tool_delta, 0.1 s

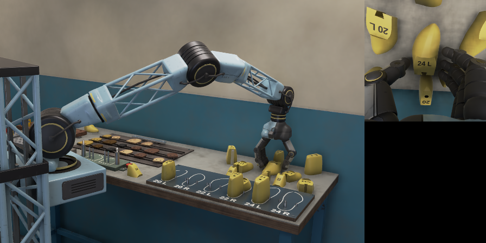R 391 557 1708, -1 100 0, -87 -1 49, 65, tips 0 -45 176, 30 43 178, 0 43 178, -30 43 178. Base. Camera 594, 1 23 97, 100 -3 0

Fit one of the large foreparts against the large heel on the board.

R500500500500500500496t500504500i500500500m500495500r500500500
